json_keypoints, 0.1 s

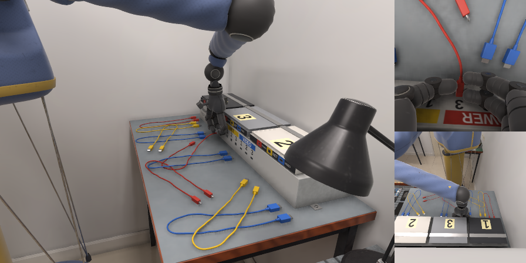R 716 -344 38, 9 -2 -100, 44 90 2, 8, tips 0 -16 158, 15 13 158, -15 15 159. Camera -112 -1038 464, 66 66 -36, 70 -71 -1
{"arm": {"points": [705.2, -342.2, 157.1, 710.0, -356.8, 37.3, 722.2, -331.7, 37.9], "thumb": [0.0, -16.2, 158.3], "index": [15.2, 13.1, 158.3], "middle": [-15.2, 15.3, 158.9]}}

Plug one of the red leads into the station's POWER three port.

{"arm": {"points": [704.9, -330.8, 187.3, 705.3, -354.9, 67.0, 727.5, -309.2, 68.7], "thumb": [0.0, -26.5, 159.2], "index": [15.2, 25.6, 160.2], "middle": [-15.2, 25.1, 160.2]}}
